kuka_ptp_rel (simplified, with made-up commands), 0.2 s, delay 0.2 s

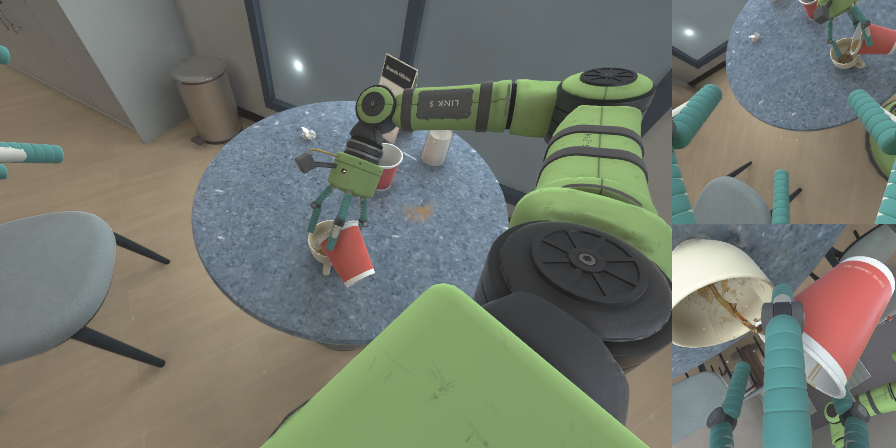R joints 79 79 -94 108 -50 74 -84, 343 -243 854, -25 67 -70, -97 -23 13, 78. L joints 80 30 -36 111 -85 88 4, 443 5 1147, 21 -75 -63, -96 -27 0, 102. Torso joints 645. Camera 106 -49 1306, 45 -39 -80, -66 -76 0

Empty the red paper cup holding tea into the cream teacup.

R: PTP_REL {A1 -0.57, A2 -0.90, A3 -0.14, A4 -1.93, A5 1.69, A6 1.00, A7 0.42}
R: GRIP(76.9)
L: PTP_REL {A1 0.02, A2 0.00, A3 0.01, A4 0.05, A5 0.00, A6 0.01, A7 0.05}
